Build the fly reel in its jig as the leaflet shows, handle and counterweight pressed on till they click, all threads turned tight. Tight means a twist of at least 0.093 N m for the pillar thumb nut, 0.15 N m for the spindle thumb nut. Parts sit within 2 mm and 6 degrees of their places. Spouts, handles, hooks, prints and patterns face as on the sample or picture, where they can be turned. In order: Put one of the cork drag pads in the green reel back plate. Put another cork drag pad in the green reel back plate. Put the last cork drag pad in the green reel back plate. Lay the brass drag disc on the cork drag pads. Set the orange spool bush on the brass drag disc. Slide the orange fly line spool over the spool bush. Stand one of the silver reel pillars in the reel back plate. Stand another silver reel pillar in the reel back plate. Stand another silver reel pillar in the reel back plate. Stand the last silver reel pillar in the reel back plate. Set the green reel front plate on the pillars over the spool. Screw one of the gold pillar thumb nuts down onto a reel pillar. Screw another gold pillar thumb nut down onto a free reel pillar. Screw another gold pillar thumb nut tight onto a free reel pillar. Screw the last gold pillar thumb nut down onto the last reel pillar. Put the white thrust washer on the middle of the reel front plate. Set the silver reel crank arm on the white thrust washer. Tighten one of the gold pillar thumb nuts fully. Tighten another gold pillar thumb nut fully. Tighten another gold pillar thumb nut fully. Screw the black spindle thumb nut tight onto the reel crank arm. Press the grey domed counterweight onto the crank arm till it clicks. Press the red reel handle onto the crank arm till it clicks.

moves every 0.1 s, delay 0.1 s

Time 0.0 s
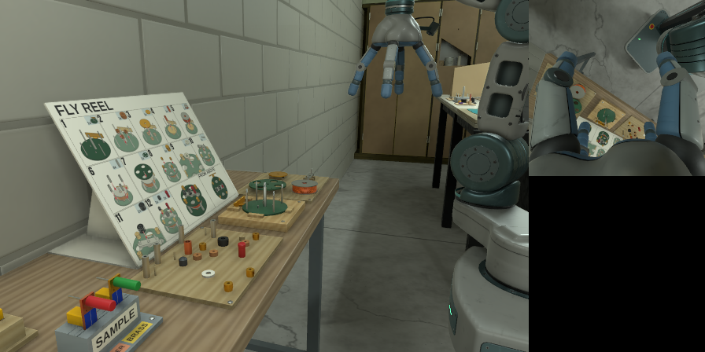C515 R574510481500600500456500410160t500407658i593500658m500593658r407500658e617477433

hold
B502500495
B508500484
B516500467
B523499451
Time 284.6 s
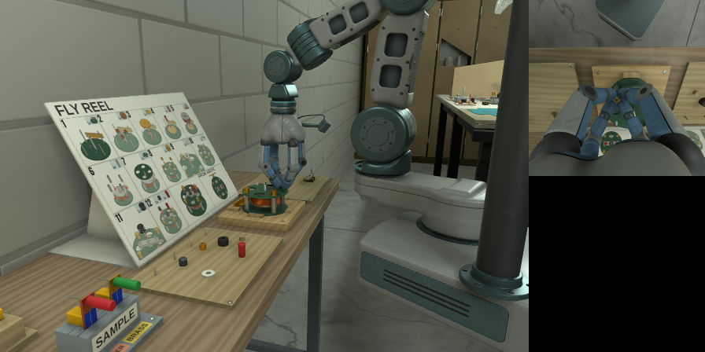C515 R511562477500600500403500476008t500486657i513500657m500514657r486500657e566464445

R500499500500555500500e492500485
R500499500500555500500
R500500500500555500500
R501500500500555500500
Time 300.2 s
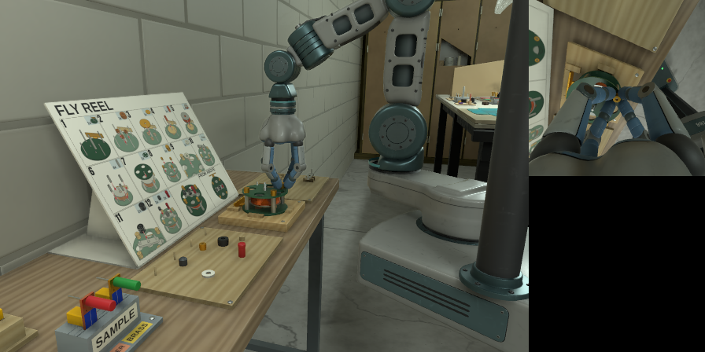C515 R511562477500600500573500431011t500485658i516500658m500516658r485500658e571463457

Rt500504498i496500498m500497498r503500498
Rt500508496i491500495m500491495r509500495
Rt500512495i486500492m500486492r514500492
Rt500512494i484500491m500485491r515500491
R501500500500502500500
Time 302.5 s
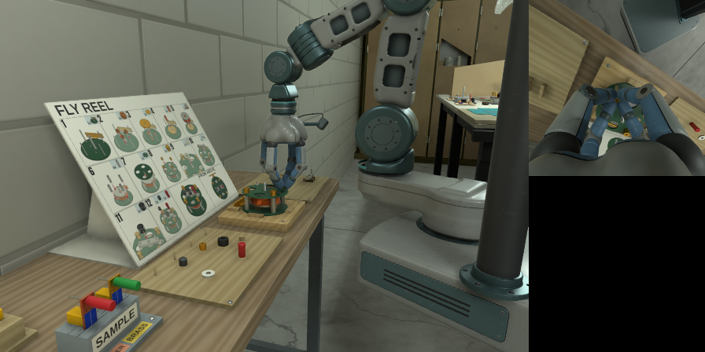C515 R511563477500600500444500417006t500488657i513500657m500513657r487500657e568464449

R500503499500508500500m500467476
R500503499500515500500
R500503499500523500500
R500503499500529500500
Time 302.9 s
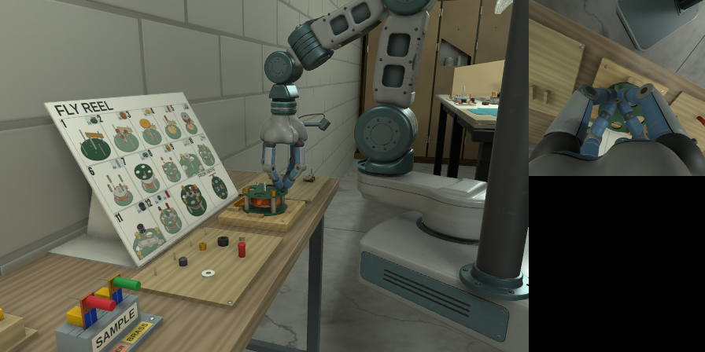C515 R511563477499600500429500429007t500488657i513500656m500514657r487500657e568464448

R499503499500528499500
R499503500500523499500
R499503500500514500500
hold
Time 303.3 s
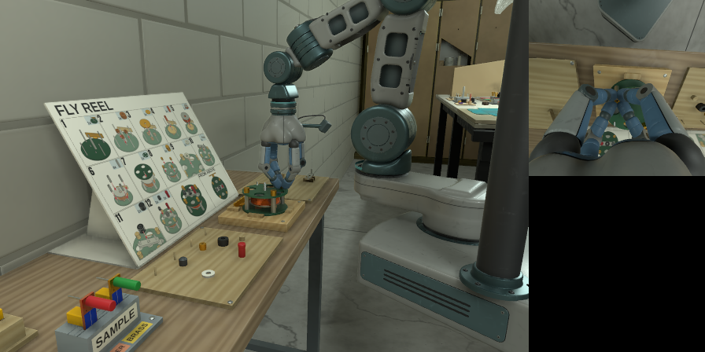C515 R511563477500600500411500455006t500488657i512500656m500513656r487500656e567464446

hold
R499502500499507500500
R499502500499516500500
R499502500500524500500
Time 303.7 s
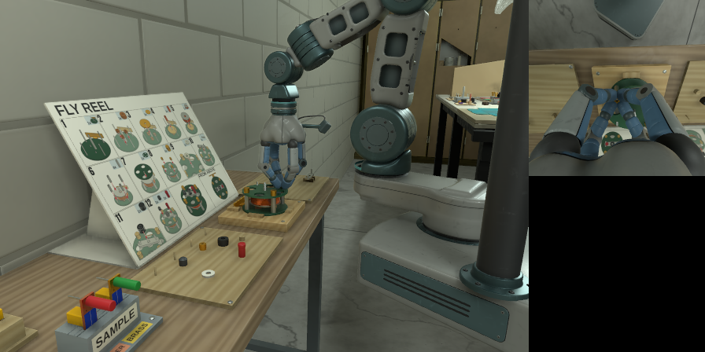C515 R511563477500600500406499466006t500488657i512500656m500513656r487500656e567464445

R499502500500529499500
R499502500500528500500
R499502500500523500500
R500502500500513500500
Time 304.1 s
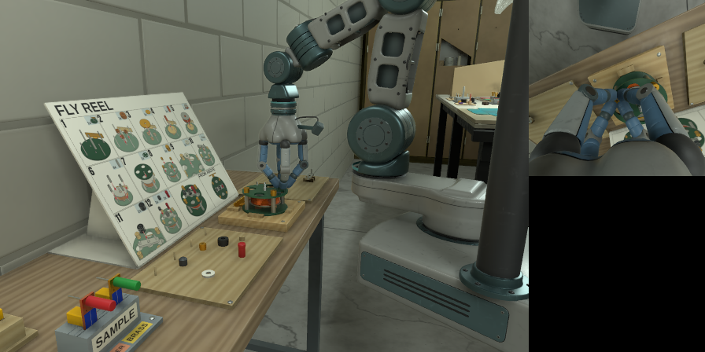C515 R511563477500600500400500502006t500488657i512500656m500513656r487500656e565464443

hold
R499502500500502500500
hold
hold
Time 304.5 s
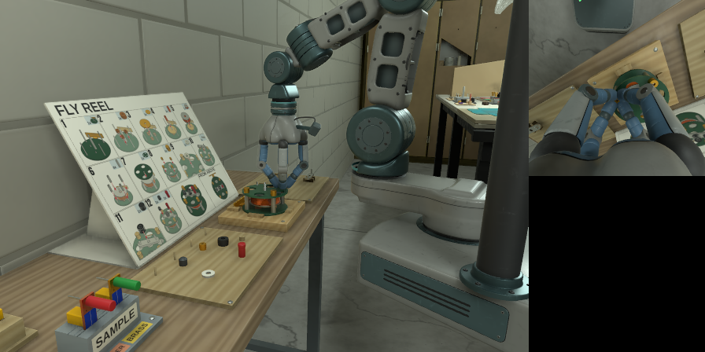C515 R511563477500600500400500506006t500488657i512500656m500513656r487500656e565464443

Rt500517490i475500483m500474483r526500483
Rt500506497i491500495m500491495r509500495
Rt500499500i501500500m500501500r499500500
Rt500497500i503500500m500503500r497500500
Rt500495500i505500500m500505500r495500500
Rt500493499i508500500m500508500r492500500
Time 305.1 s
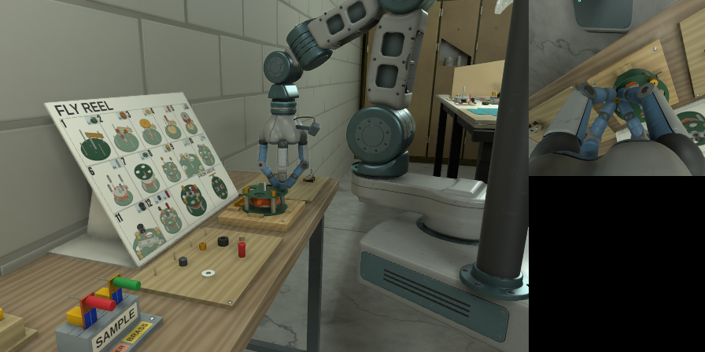C515 R511563477500600500400500507012t500484657i515500656m500515656r485500656e565464443

R500502500t500493500i509500501m500509501r491500501
Rt500496501i509500502m500509502r491500502
Ri508500502m500508502r492500502
R500499500m500507502r499500501
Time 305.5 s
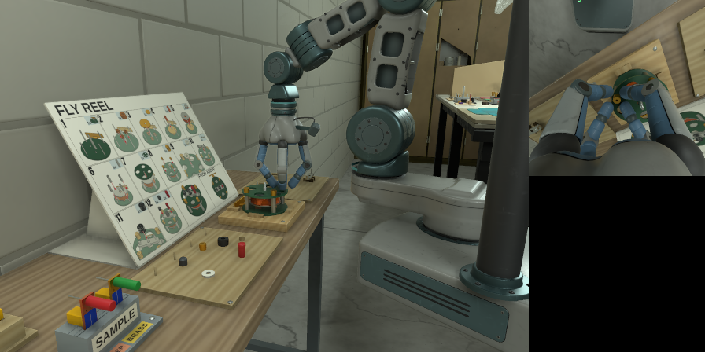C515 R511563477500600500400500508024t500478658i521500656m500522656r476500657e565464443

R500497500500498500500i506500502m500507502r502500500
R500497500500492500500m500504502
R500497500500484500500i498500501m500497501
R500498500500476500500i496500500m500495500r501500500
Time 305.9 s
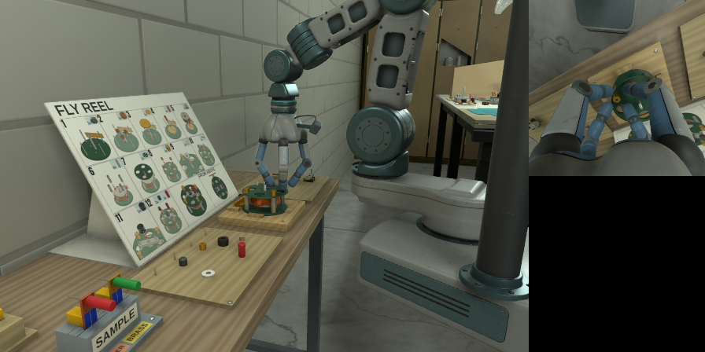C515 R511562477500600500400500496030t500478658i526500658m500527658r478500657e566464443

R500498500500471500500m500494499r501500500
R500498500500472500500i497500499
R500497500500478500500
R499492500500487500500
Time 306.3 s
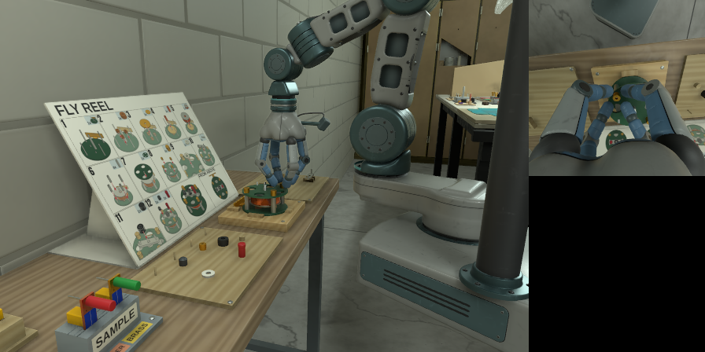C515 R511561477500600500409500459024t500478658i522500657m500522658r478500657e568464445

R498486497500494500500
R491483488500492500500
R484485478500487500500
R480491472500483499500
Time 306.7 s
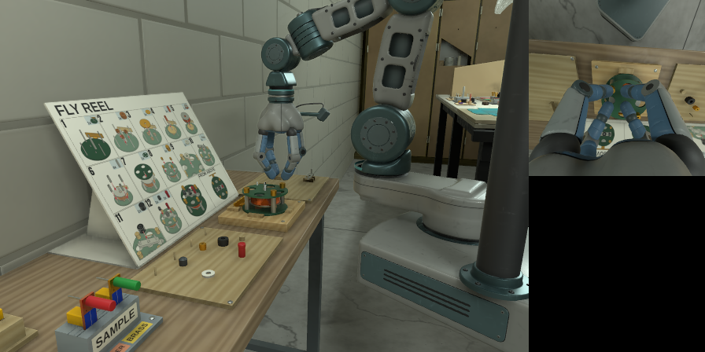C515 R507554472500600500416500446024t500478658i522500657m500522658r478500657e569464444

R479496470500482500500e488499495
R479499470500482500500e487499495
R479500470500482500500e486499496
R479501471499482500500
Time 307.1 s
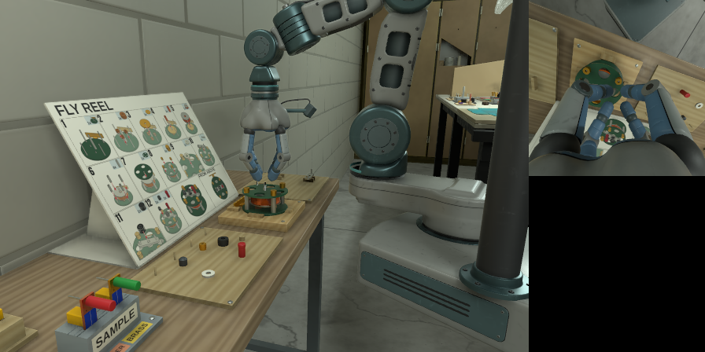C515 R498553459500600501433501426024t500478658i522500657m500522658r478500657e564464442

R479500471499482500500
R479500470500482500500
R479500470500483501500
R479501471500483501500
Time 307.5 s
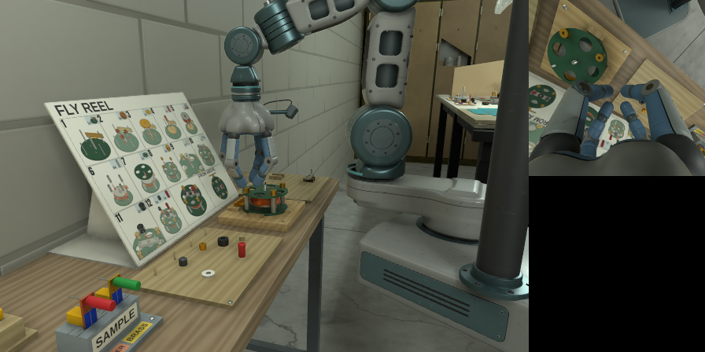C515 R489553447500600500454500411024t500478658i522500657m500522658r478500657e556463441

R479502471500482500500
R479504471500482500500
R479506470499482500500
R480509471499482501500
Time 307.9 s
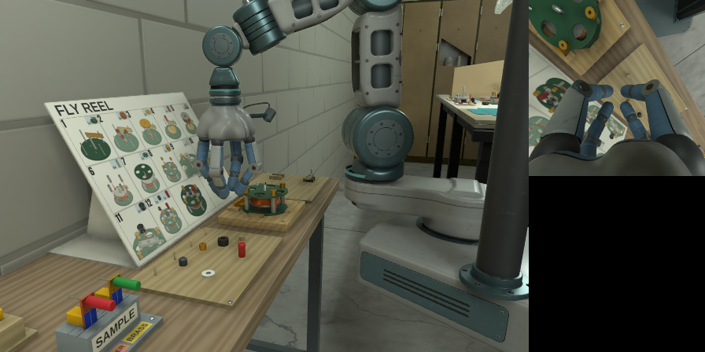C515 R480555434501600500480500402024t500478658i522500657m500522658r478500657e547464438

R480513472500483501500
R482518474500485500500
R485521479500487500500
R491520487499491501500
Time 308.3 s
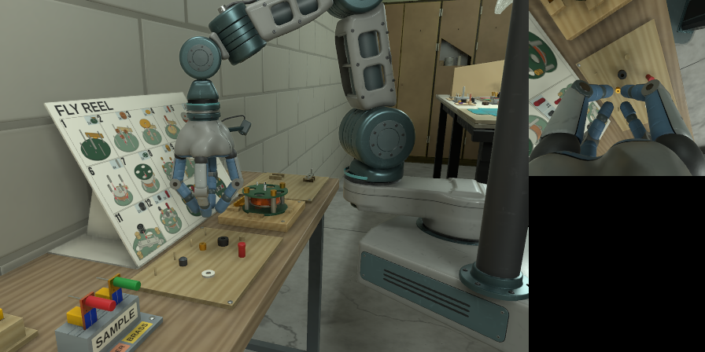C515 R472562423501600500502500400024t500478658i522500657m500522658r478500657e536465433

R496515494499496501500
R499508498
hold
hold
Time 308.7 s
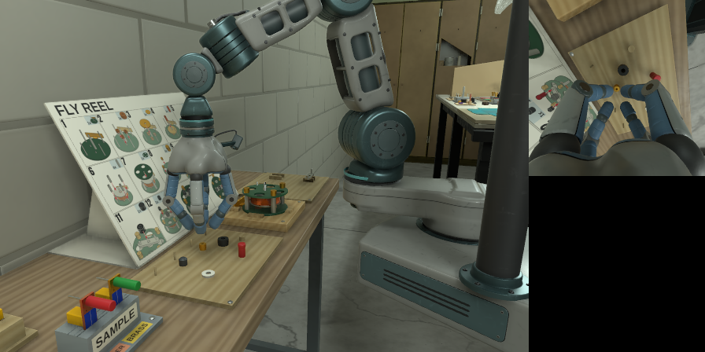C515 R471566422500600500506500400024t500478658i522500657m500522658r478500657e533466433

hold
R500507501
R500514501
R500520501
R501522500
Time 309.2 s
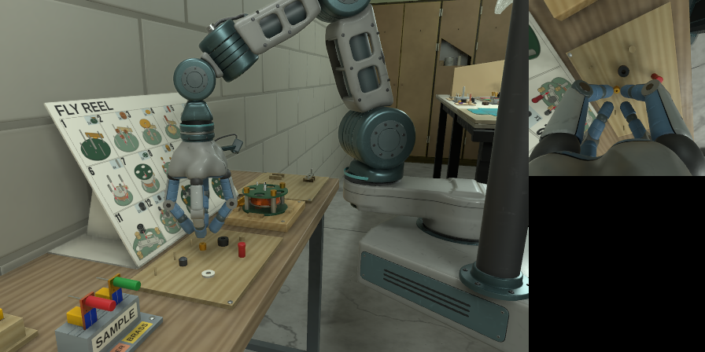C515 R471570422500600500506500400024t500478658i522500657m500522658r478500657e531467432

R501518500
R500511500
hold
R500502500
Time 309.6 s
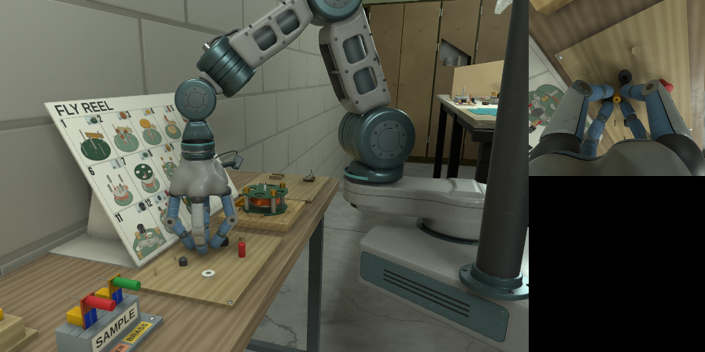C515 R471576422500600500506500400024t500479658i522500657m500522658r478500657e528468432

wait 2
Rt500505500i495500500m500495500r505500500
hold
Rt500505500m500495500
Rt500505500i495500500m500495500r505500500
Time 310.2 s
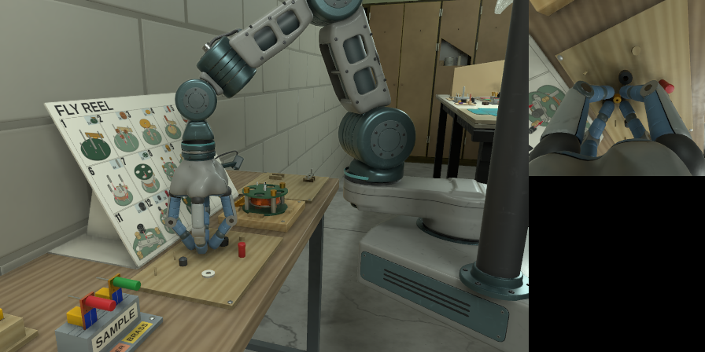C515 R471577422500600500506500400016t500483657i518500657m500518657r482500657e528468432

Rt500505500i495500500m500495500r505500500
Rt500505500i495500500m500495500r505500500
Rt500500499i498500500m500499500r501500500
Rt500503498i496500497m500495497r505500497
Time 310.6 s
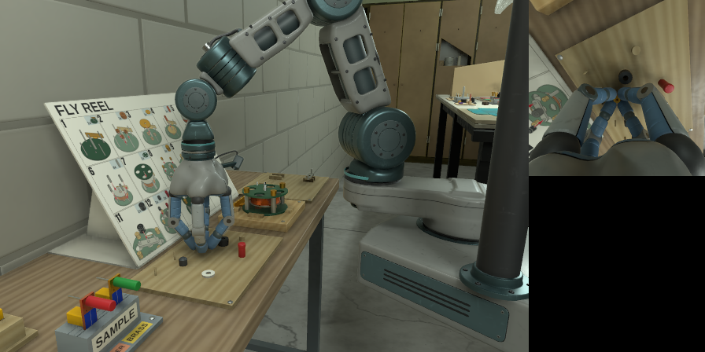C515 R471576422500600500506500400010t500486658i515500658m500515658r485500658e528468432

Rt500506497i491500495m500490495r509500495
Rt500509496i488500493m500487493r512500493
R501499500
R501494500
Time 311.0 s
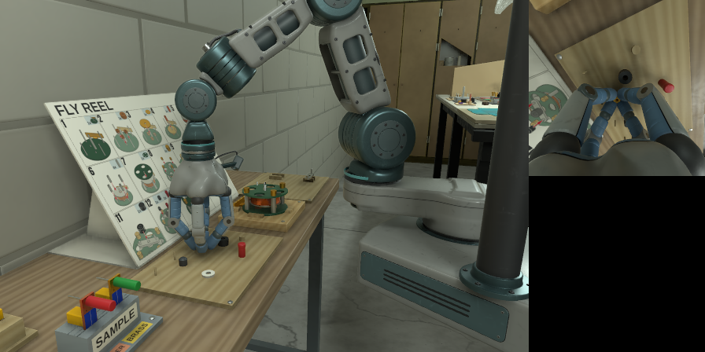C515 R471577422500600500506500400008t500487657i514500657m500514657r487500657e528468432

R501483503500499500500
R503471507500498500500
R507466516500495500500
R511466527500492500500
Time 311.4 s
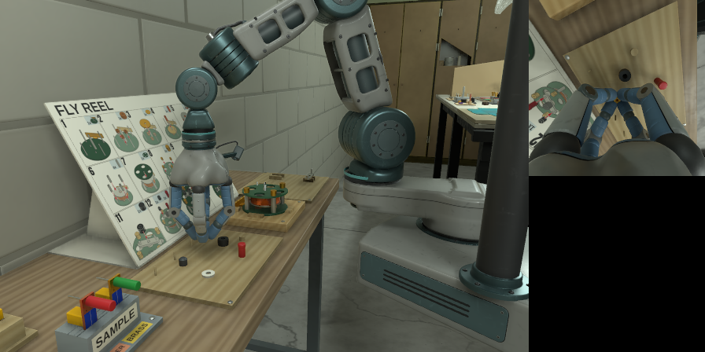C515 R472568424500600500508500400008t500487657i514500657m500514657r487500657e535466435

R514470537500489500500
R516477543500488500500
R518485545500487499500
R519491547501486499500
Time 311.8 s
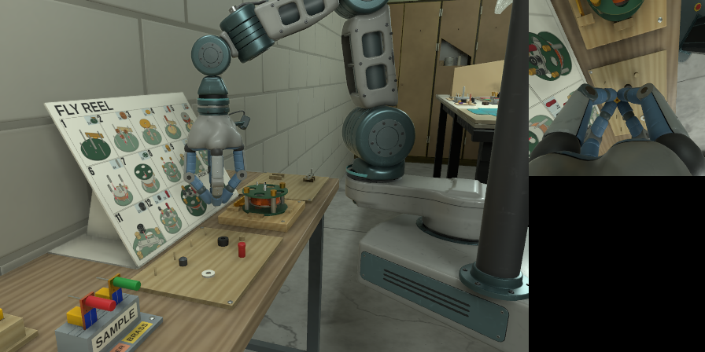C515 R478557440499600499524500403008t500487657i514500657m500514657r487500657e546464443

R519495547501486500500
R519498548500486500500
R519500548500486499500
R519500548501486499500
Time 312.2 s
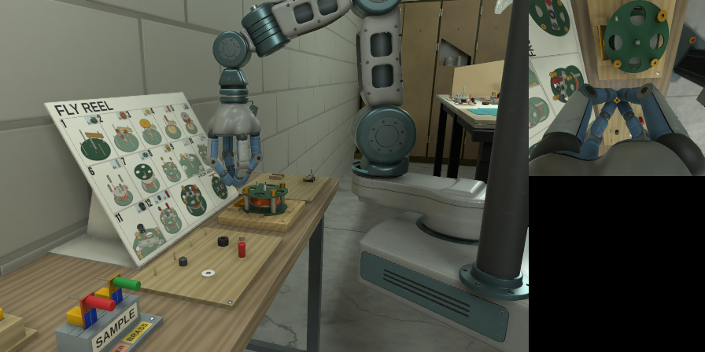C515 R486555460500600499543500410008t500487657i514500657m500514657r487500657e554464451

R518500545501487500500
R517500542500488500500
R513503534500490500500
R508506522501494500500
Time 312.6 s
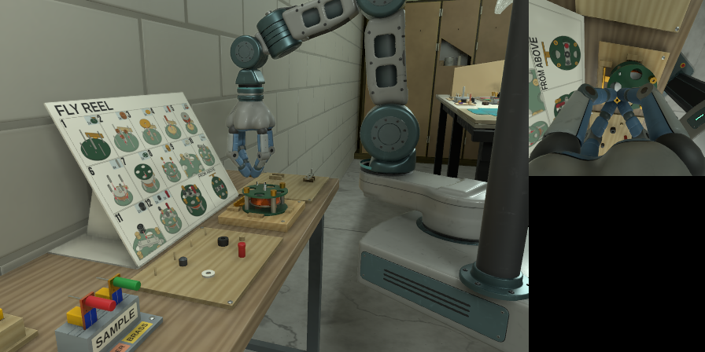C515 R494555479500600499559499420008t500487657i514500657m500514657r487500657e558464457

R504505510501497500500
R502503503
R500501501
hold
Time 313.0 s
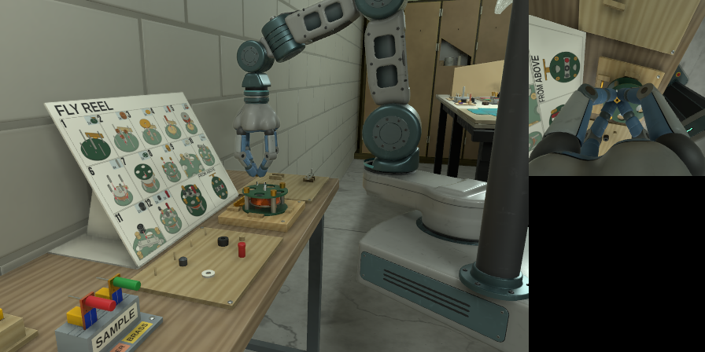C515 R496557483500600500563500422008t500487657i514500657m500514657r487500657e558464458

hold
hold
R500505500
R500510500
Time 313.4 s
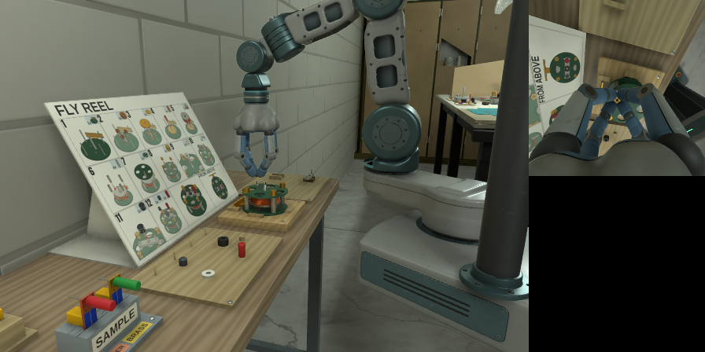C515 R496557483500600500563500422008t500487657i514500657m500514657r487500657e557464459

R500511500
R500508500
R500504500
hold
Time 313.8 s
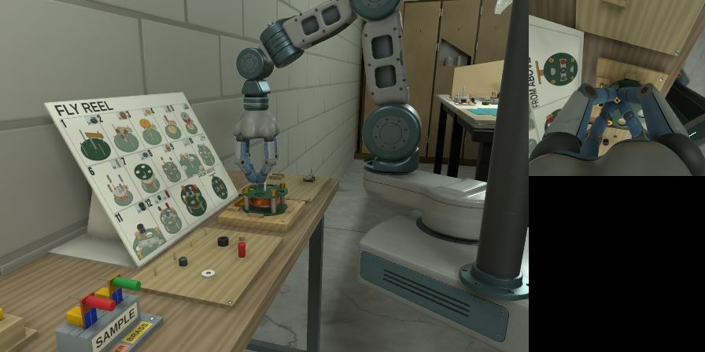C515 R495561483500600500563500422008t500487657i514500657m500514657r487500657e556464459

R500500500
hold
hold
R500502500
R500504500
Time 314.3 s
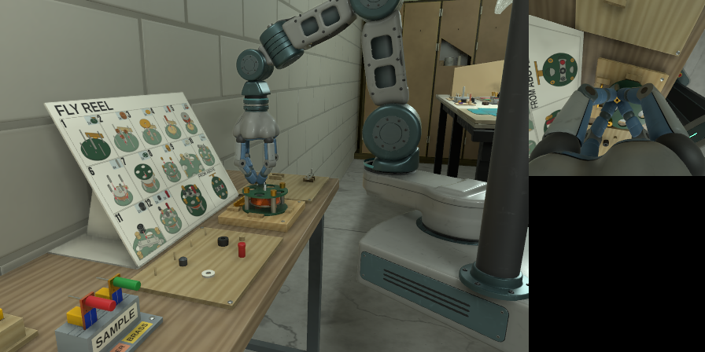C515 R495561483500600500563500422008t500487657i514500657m500514657r487500657e556464459

hold
hold
R500501500500512500500
R500501500500527500500
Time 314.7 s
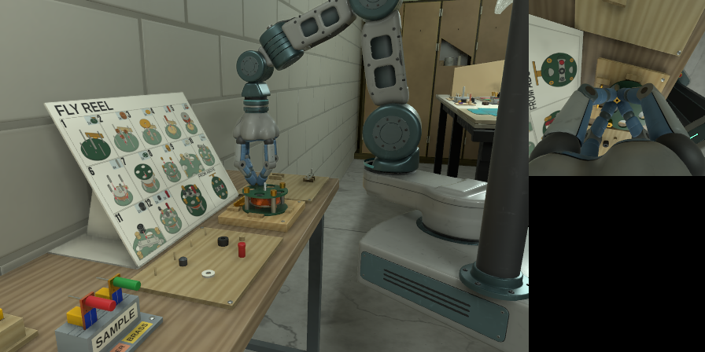C515 R495562483500600500558500418008t500487657i513500657m500514657r487500657e555464459

R500501500500541500500
R500501500500551500500e496499491
R500501500500556500500
R500501500500557500500
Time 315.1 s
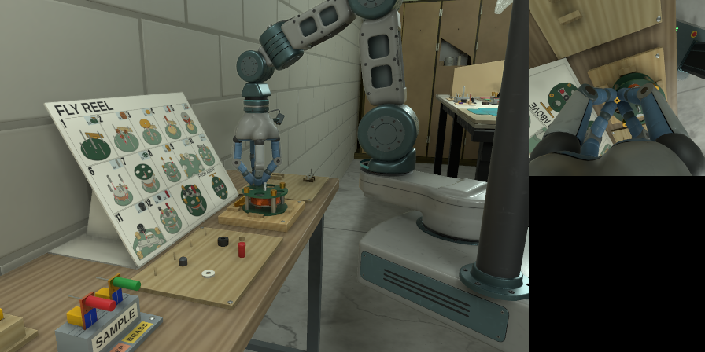C515 R495562483500600500493500400008t500487657i514500657m500514657r487500657e554464456

R500501500500557500500
R500501500500557500500
R500501500500557500500
R500501500500557500500
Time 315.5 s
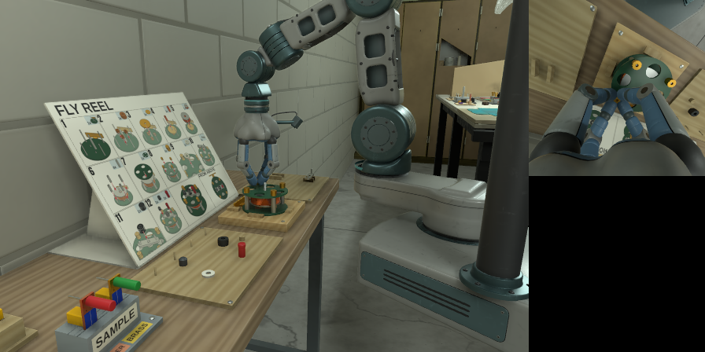C515 R496562483500600500422500437008t500487657i514500657m500514657r487500657e553464453

R500501500500557500500
R500501500500557500500
R500501501500557500500
R500501501500557500500
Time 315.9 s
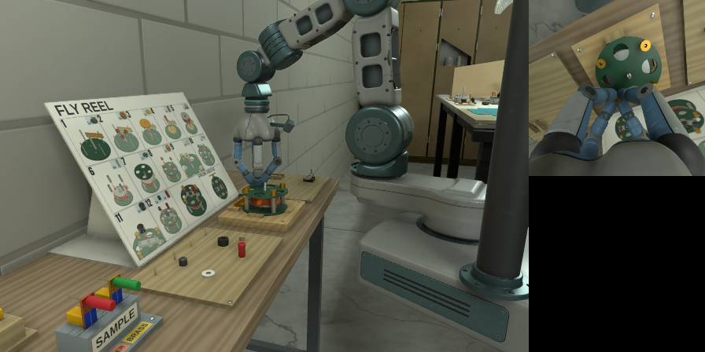C515 R496562483500600500401500514008t500487657i514500657m500514657r487500657e550464449

R500501500500557500500
R500501500500557500500
R500501501500557500500
R500500501500557500500
